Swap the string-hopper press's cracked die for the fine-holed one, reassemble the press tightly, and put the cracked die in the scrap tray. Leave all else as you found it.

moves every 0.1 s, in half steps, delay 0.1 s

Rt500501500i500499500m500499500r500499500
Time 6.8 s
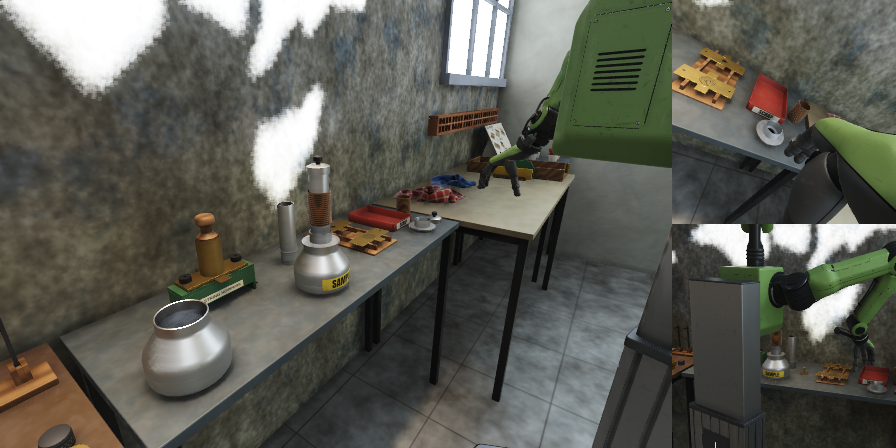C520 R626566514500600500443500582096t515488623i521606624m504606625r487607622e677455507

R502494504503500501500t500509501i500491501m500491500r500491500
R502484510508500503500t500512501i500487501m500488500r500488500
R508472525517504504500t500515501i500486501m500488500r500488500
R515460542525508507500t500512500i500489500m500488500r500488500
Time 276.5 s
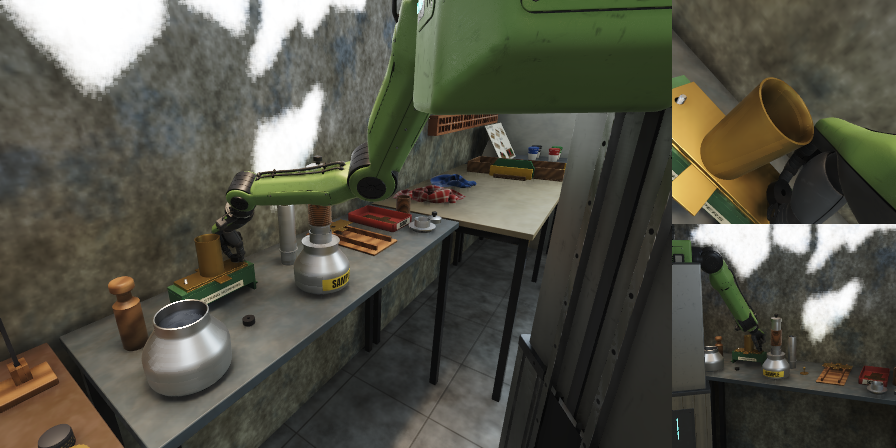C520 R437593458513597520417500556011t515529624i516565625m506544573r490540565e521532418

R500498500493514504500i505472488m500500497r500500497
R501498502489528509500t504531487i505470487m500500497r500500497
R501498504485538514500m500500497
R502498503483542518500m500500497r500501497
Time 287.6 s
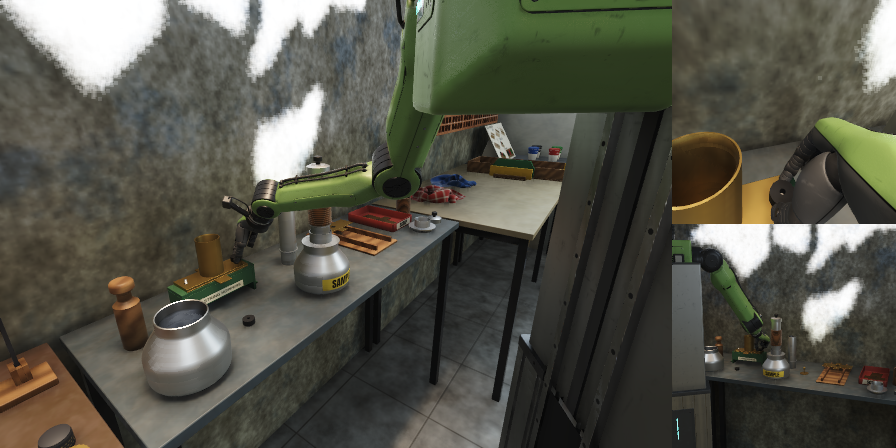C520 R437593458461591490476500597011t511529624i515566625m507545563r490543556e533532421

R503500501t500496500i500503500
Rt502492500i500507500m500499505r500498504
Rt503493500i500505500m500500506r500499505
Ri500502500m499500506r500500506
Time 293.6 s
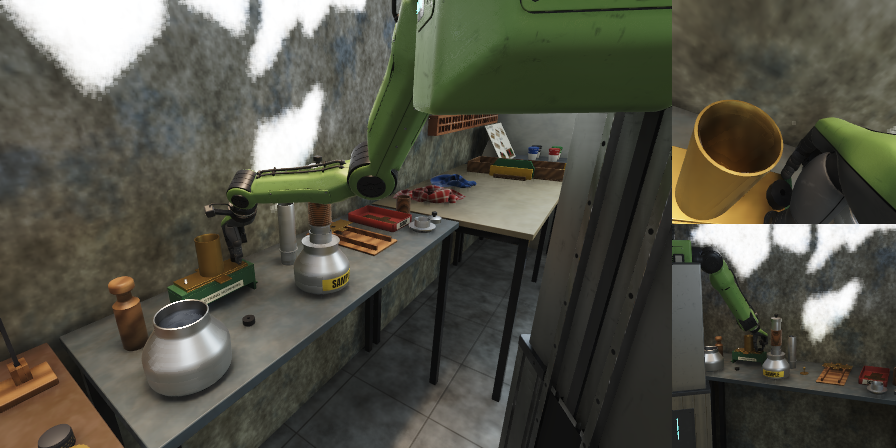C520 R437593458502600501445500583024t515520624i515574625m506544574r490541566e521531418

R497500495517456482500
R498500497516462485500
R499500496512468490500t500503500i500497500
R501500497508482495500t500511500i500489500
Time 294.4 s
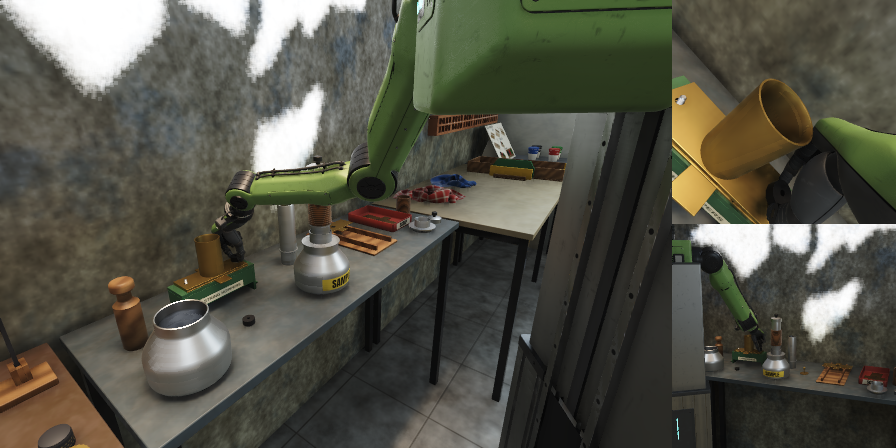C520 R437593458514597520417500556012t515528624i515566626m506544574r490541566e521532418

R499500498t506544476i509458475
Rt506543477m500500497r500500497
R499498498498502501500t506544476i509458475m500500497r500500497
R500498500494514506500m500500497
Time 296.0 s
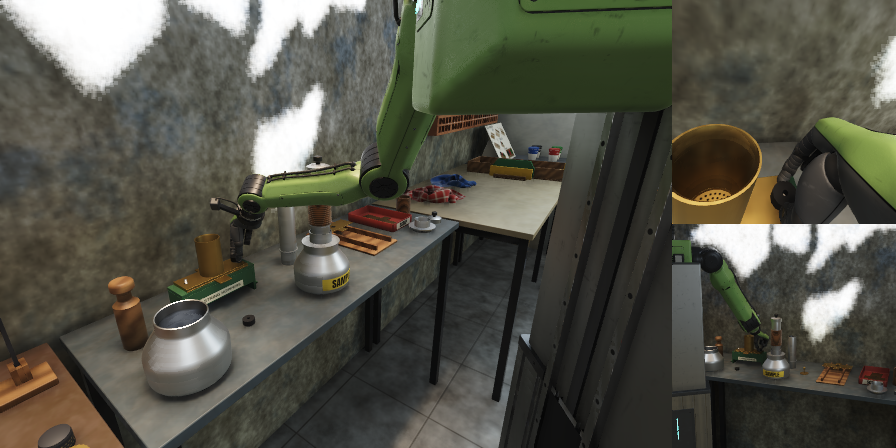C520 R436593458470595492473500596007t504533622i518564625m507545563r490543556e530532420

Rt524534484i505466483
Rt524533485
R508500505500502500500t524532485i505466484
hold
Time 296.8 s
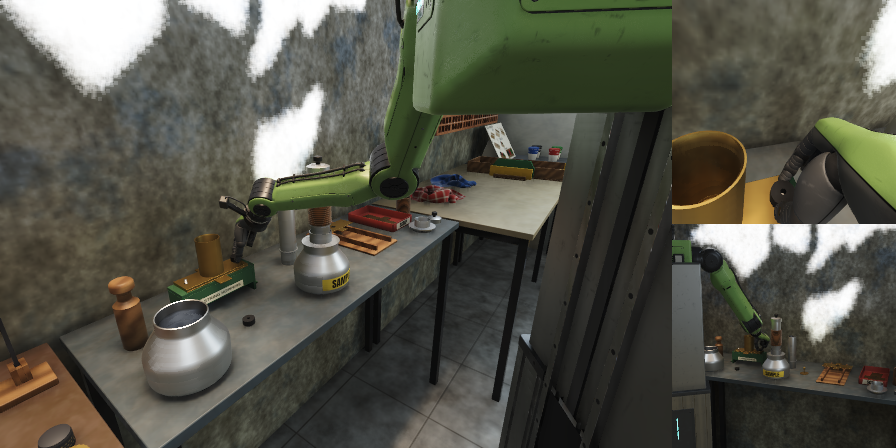C520 R437593458464593491475500597009t508531623i515566625m507545563r490543556e531532421

Rt500499500i501502500
Rt500497500i500503500
Rt500496500i500503500
R500500500t504490501i500507500m500499505r500498504
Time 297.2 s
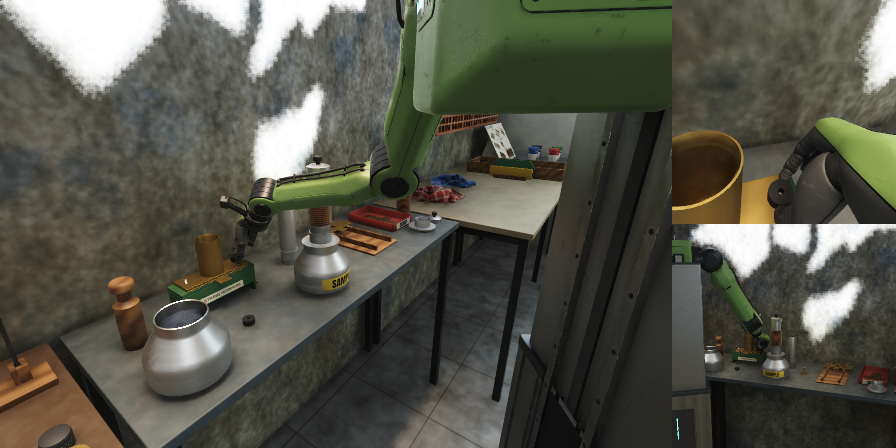C520 R438593459464593491476500597015t507528623i516569626m507545563r490543556e532532421

Rt505492501i499505500m500499506r500497506
Rt506495501i499502500m500500507r500498508
Rm500500506
Rm500500505r500500504
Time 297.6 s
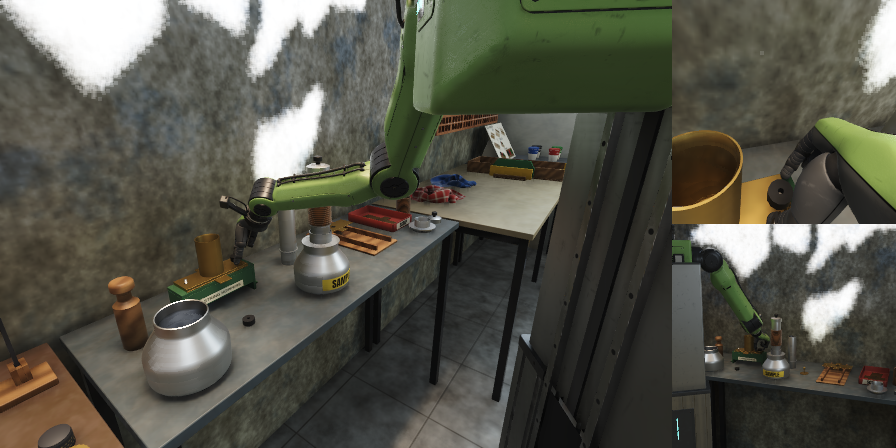C520 R438593458464593491476500597024t513520624i515574626m507544570r490540563e532532421

hold
Rt501500500
hold
Rm500500501
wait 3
R501502502
hold
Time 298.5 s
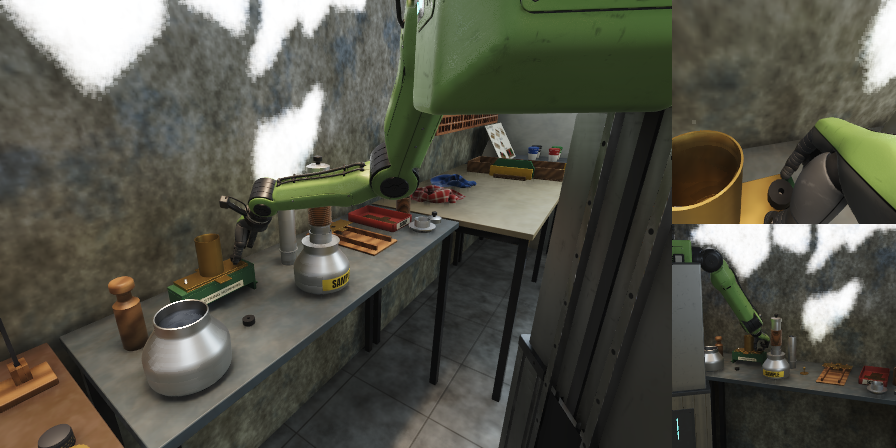C520 R438593458464593491476500597024t515520624i515574626m507544574r490540566e531532421

hold
hold
R502490499t501498500i500502499
R502478499503500501500
R503460498504500499500t500499500
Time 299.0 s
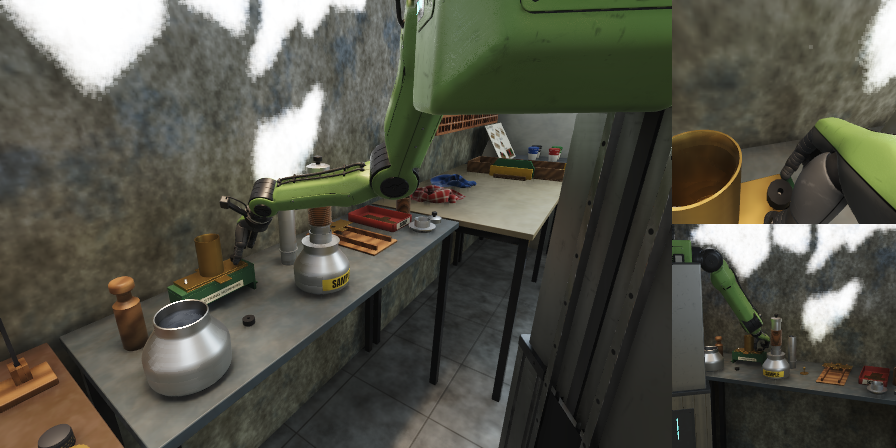C520 R438592459464593491476500597025t515519624i515574625m507544574r490540566e532531421

R502448492506498498500
R504456473511484491500
R510476453515468483500
R513498444515460478500
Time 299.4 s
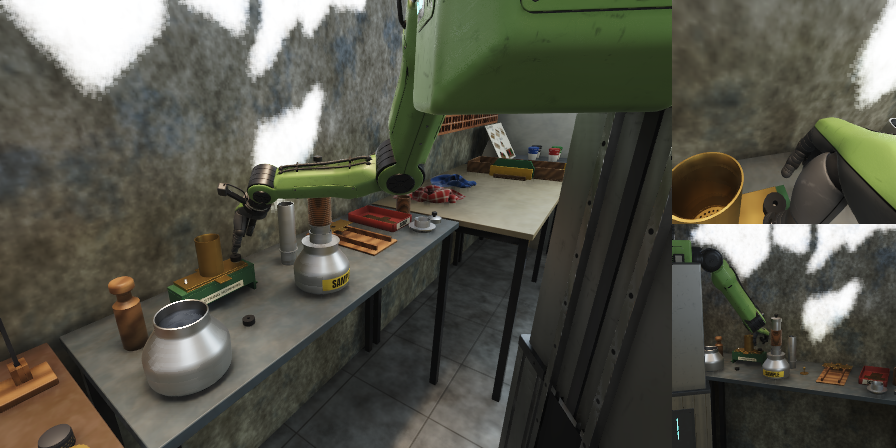C520 R439584457467594494472496596026t515519624i515576625m507544574r490540566e535530423

R515516442515458478500
R514526445515456478500
R515530447516456480500
R515530447515454483500
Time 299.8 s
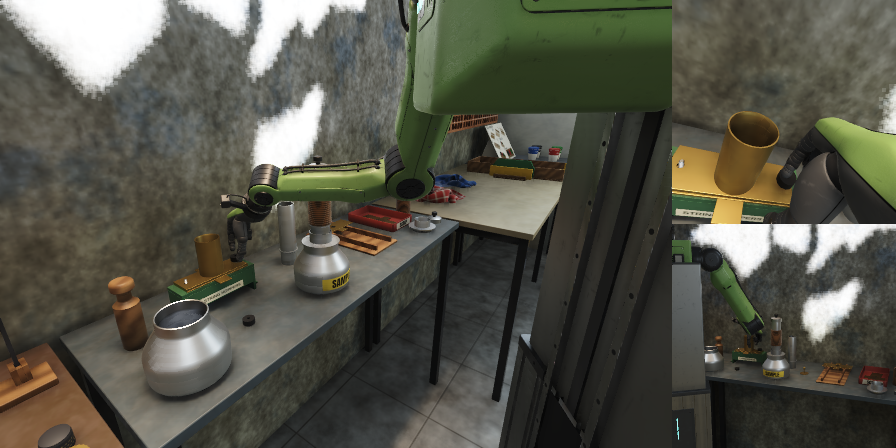C520 R442585445483599498444492582026t515519624i515576625m507544574r490540566e539533420

R515530447515454483500
R518530447516456485500
R517528449516456485500
R518528450517454486500
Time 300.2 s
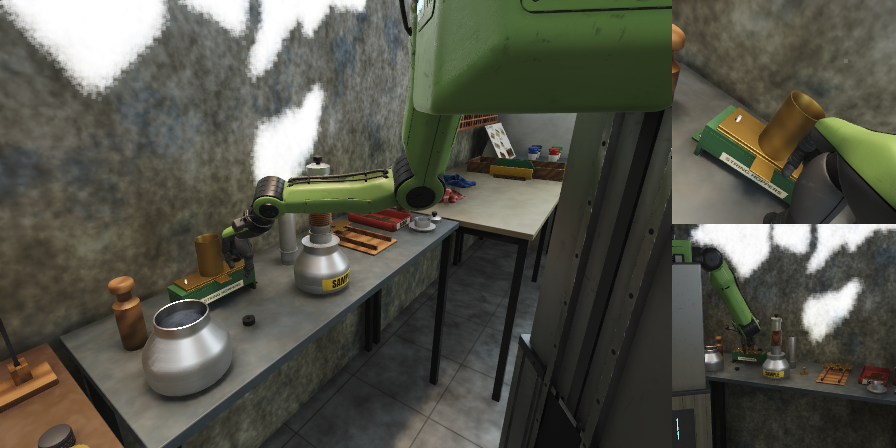C520 R447592434496600507417493555026t515519624i515576625m507544574r490540566e543537413

R518526450517454486500
R517526453518456488500
R518528455518456488500
R514528460518460491500
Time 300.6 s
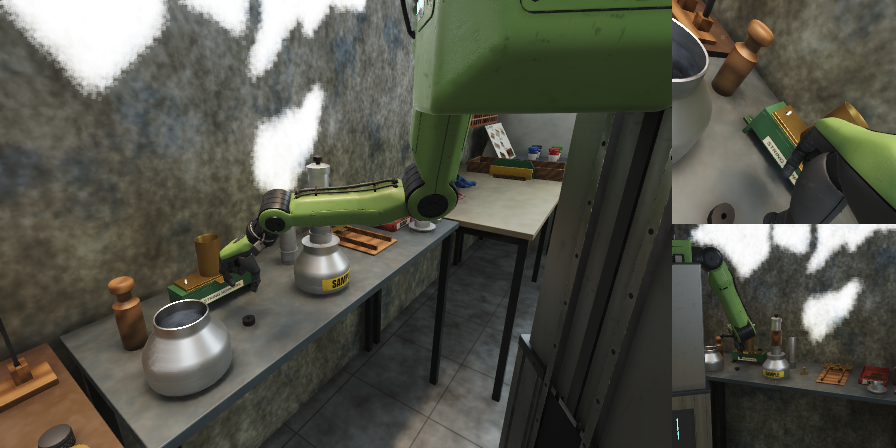C520 R450597426501598518404495529026t515519624i515576625m507544574r490540566e546539408

R512526468514468493500
R509526477509478496500
R505524485505486497500
R502514492503492498500
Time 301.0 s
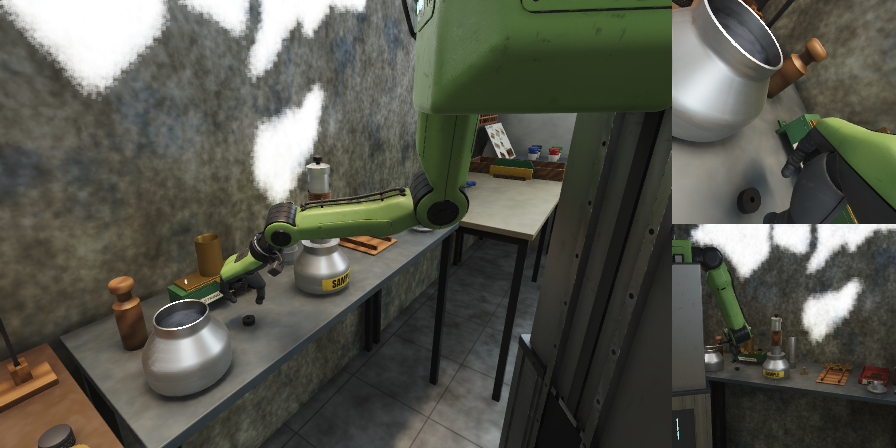C520 R453602420501596529400499505026t515519624i515576625m507544574r490540566e548541403

hold
hold
R501516497498500501500
R502534499
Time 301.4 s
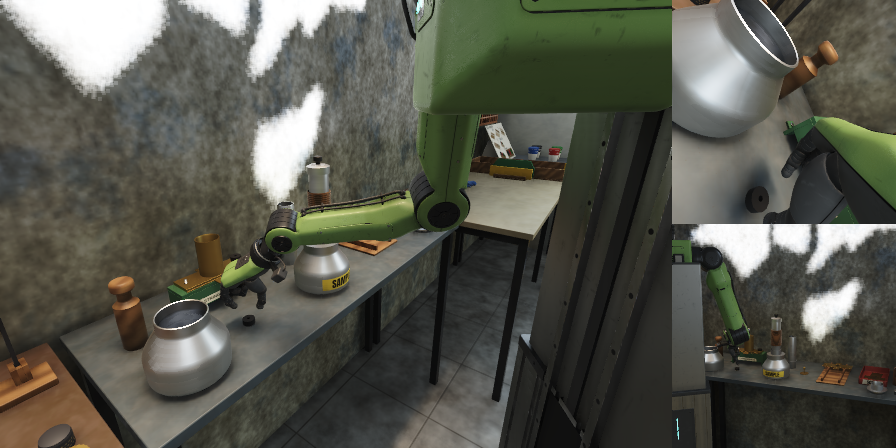C520 R453604419500595531400500502026t515519624i515576625m507544574r490540566e548541401

R500540500
R499536498
R499526498500500500500
R500518500500500500500
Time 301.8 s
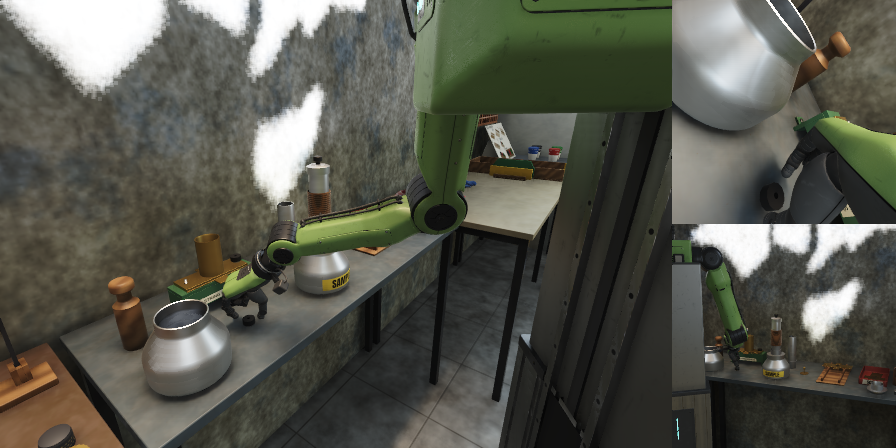C520 R453612419500596529400500501026t515519624i515576625m507544574r490540566e546542400

hold
hold
hold
Rt500508500i500493500
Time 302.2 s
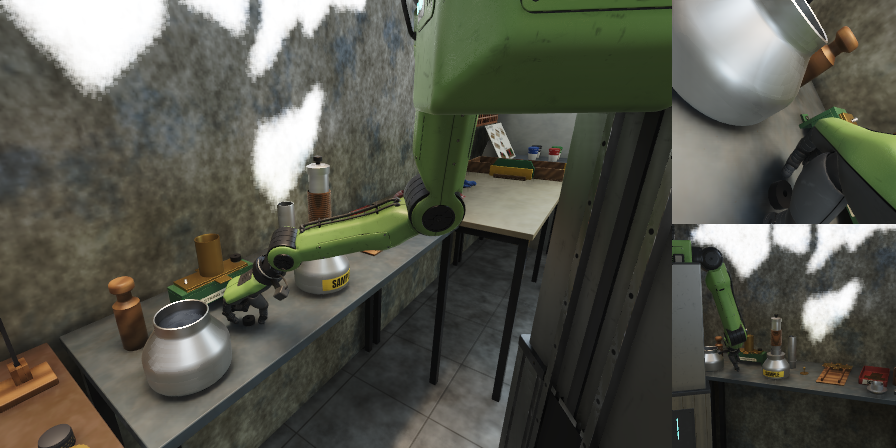C520 R453614419500596529400500501026t515519624i515576625m507544574r490540566e545542399

Rt500512500i500489500
Rt500511500i500490500
Rt500503500i500495500
Rt500503499i500497499m500500499
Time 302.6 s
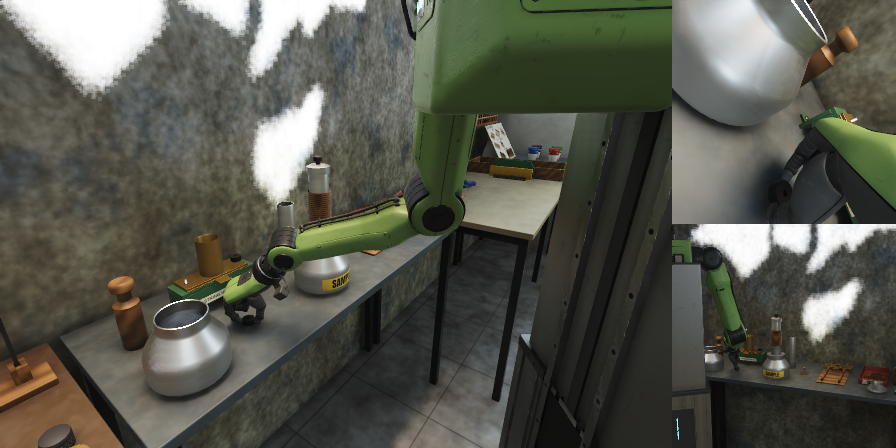C520 R453614419500596529400500501012t515528625i515567625m507544574r490540566e545542399

Rt501507498i501493498m500500497r500500497
Rt501511497i501490497
Rm500500497
Rt501511497i502489497m500500497r500500497
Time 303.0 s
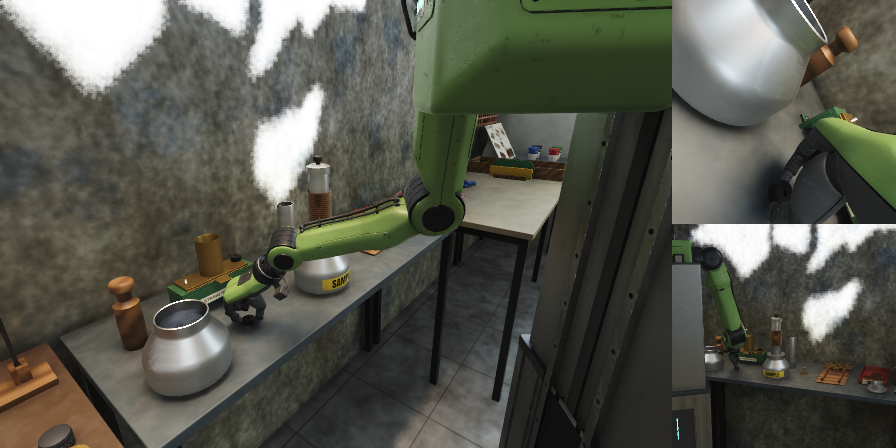C520 R453614419500596529400500501011t515529624i515566625m507544572r490540563e545542399

Rm500500497
Rm500500497r500500497
Rm500500497r500501497
hold
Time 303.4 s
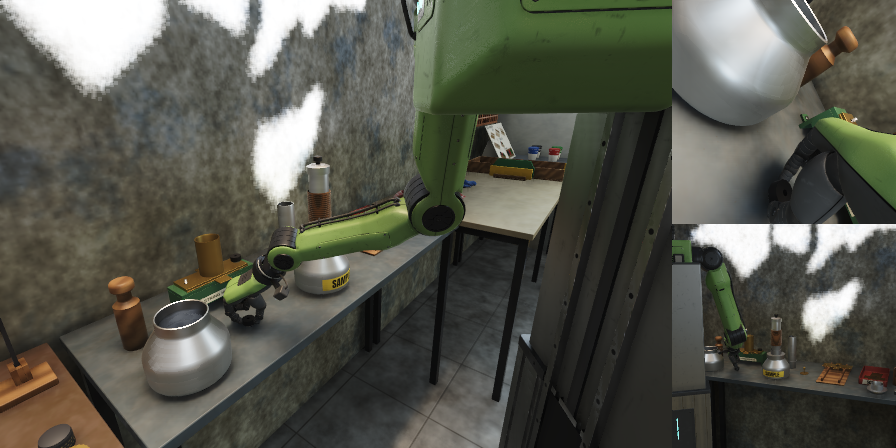C520 R453614419500596529400500501010t515530624i516566625m507544568r490540560e545542399

R500496500m500500497r500501498
R500488500
R500476500500502500500m500500497r500501498
R498460501498504501500
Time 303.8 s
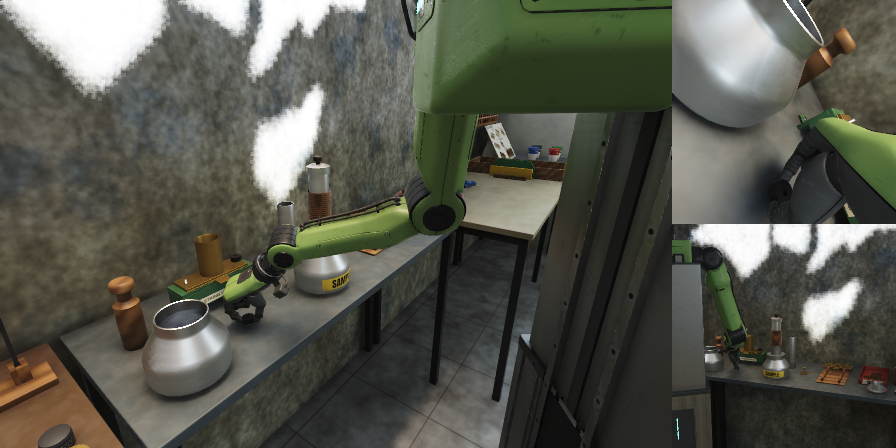C520 R453611419500596529400500502010t515530624i516566625m507544564r490542557e546542400

R489438505501506502500
R476414511501508502500
R452412517503510501500
R423432529503510501500
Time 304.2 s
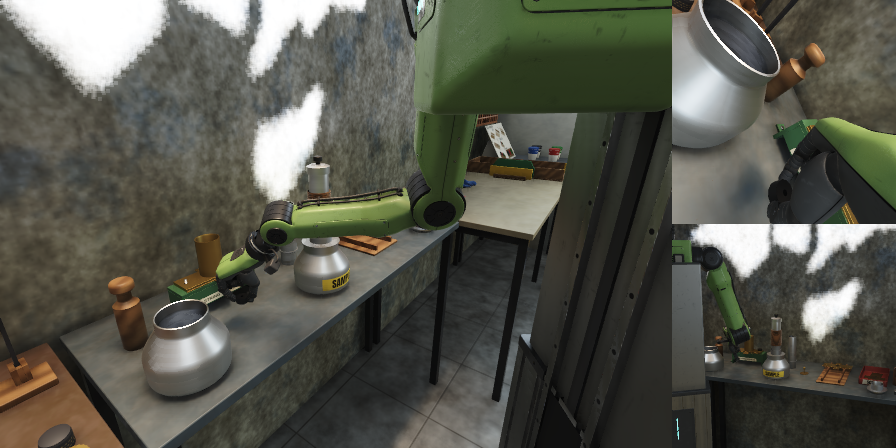C520 R450598420500595530400498506010t515530624i516566625m507544563r490542556e547541403

R398454533502510499500
R387472536499510498500
R394480528499508498500
R414480523497506499500
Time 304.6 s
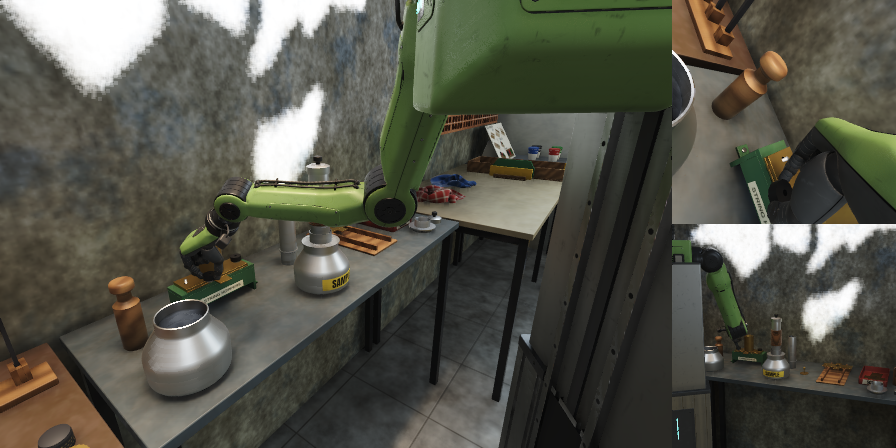C520 R429589427503595530401499514010t515530624i516566625m507544563r490542556e527539404

R438480514
R456484510
R474490505
R489496502
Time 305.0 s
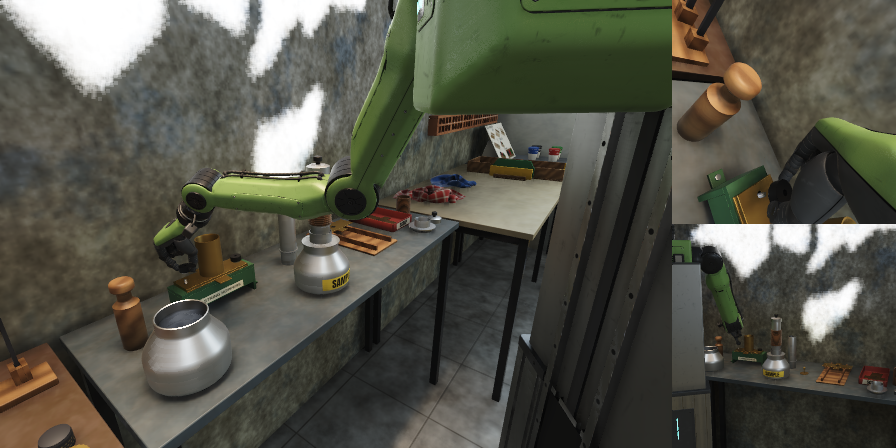C520 R416586430504596529401500516010t515530624i516566625m507544563r490542556e511535403

R497498499
hold
hold
hold
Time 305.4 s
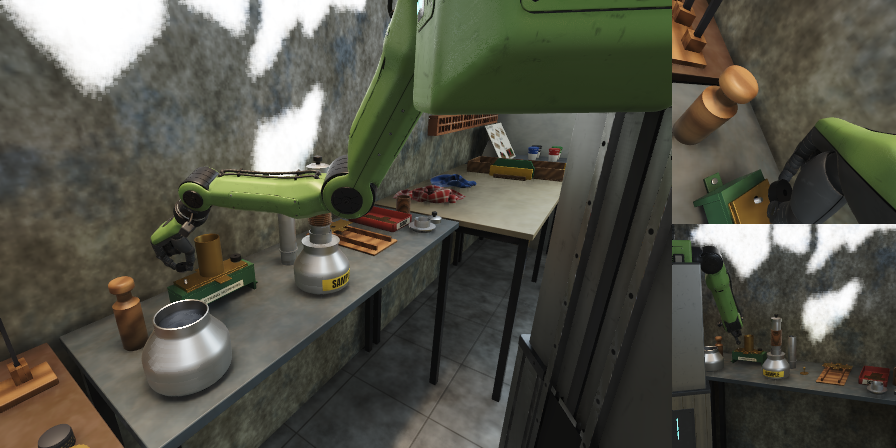C520 R415585430504596529401499516010t515530624i516566625m507544563r490542556e510535403

R500508500
R503514501501498502500
R503518501501496502500
R503518501503496501500
R502516499501496502500
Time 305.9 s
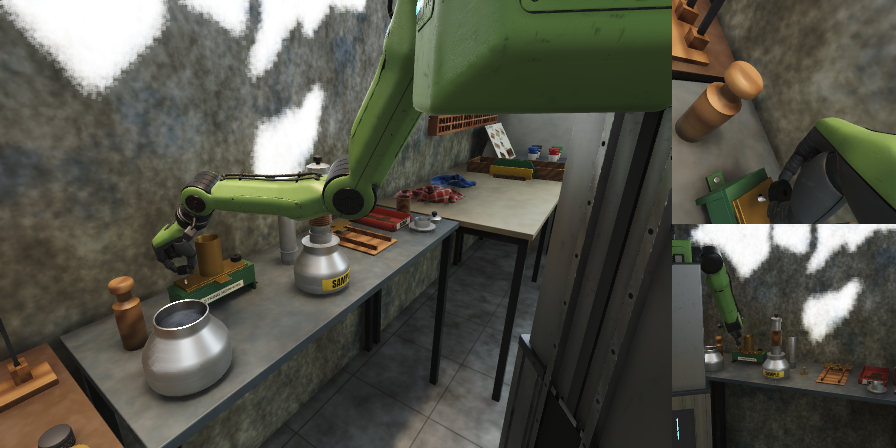C520 R416588430503595530401499514010t515530624i516566625m507544563r490542556e511535402

R502516499
R500512500500498500500
R500508500
hold
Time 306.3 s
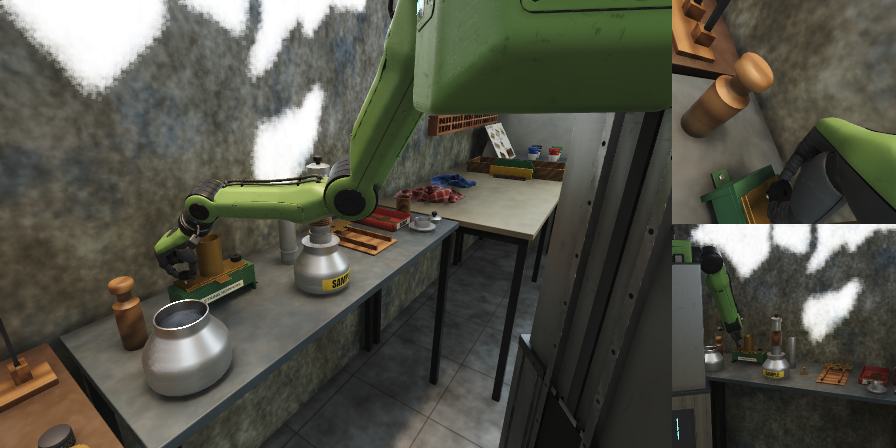C520 R416591430502595530401498512010t515530624i516566625m507544563r490542556e511536402

hold
R500500500
hold
hold
R500502500499500498500
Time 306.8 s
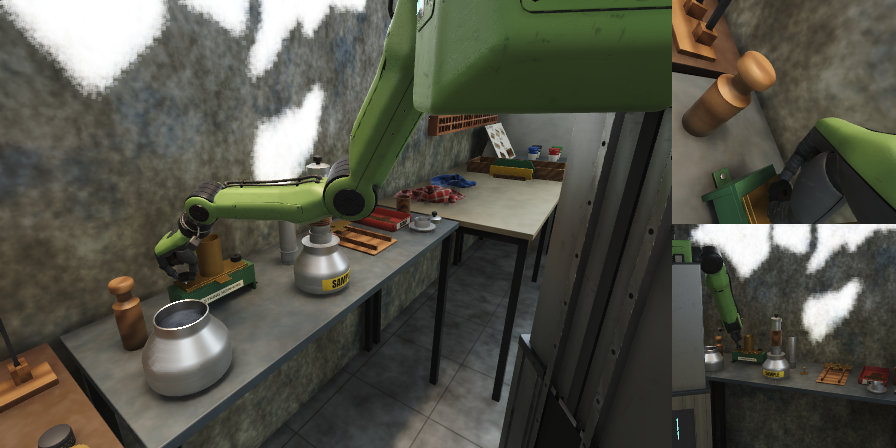C520 R416592430502595530401498512010t515530624i516566625m507544563r490542556e511536402

R498506501498502497500
R498506501493512497500
R499502503486522500500
R501500504481532503500
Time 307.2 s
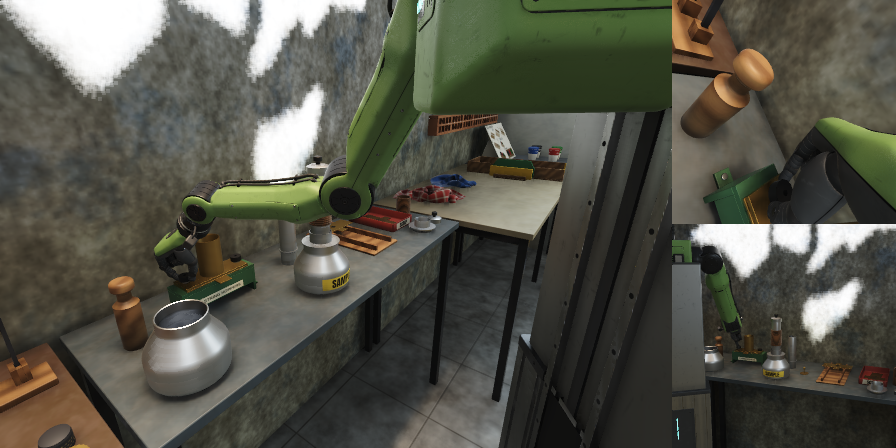C520 R416592430505596527402500517010t515530624i516566625m507544563r490542556e509535402

R501500504476538506500
R502500506475540509500
R502500506478540510500
R502500503480534510500
